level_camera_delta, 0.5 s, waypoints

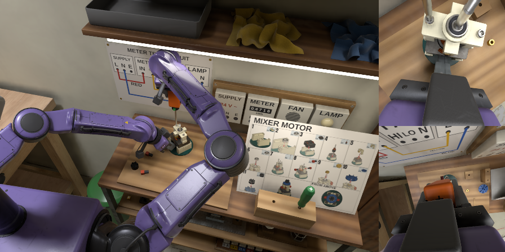R -49 668 754, 10 91 39, 97 0 -23, 46. L -72 912 705, 45 85 29, 53 0 -84, 0. Base. Camera 947, 0 74 67, 100 0 0

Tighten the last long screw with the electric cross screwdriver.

R501513502501500500490 L501505500499500500500 B500500500
